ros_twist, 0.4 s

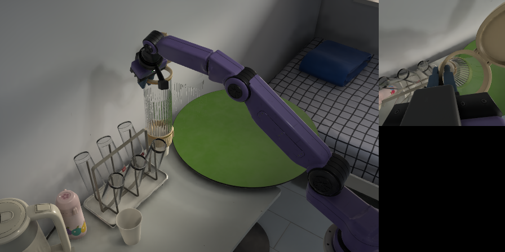R 737 -92 1108, 43 -21 -88, -26 -96 11, 13. Camera 5 675 1840, 45 -61 -66, -81 -59 -1

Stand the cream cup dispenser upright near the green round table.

twist: {linear: {x: 0.032, y: 0.005, z: -0.135}, angular: {x: 0.01, y: 0.01, z: -0.02}}
gripper: {position: 0.000}
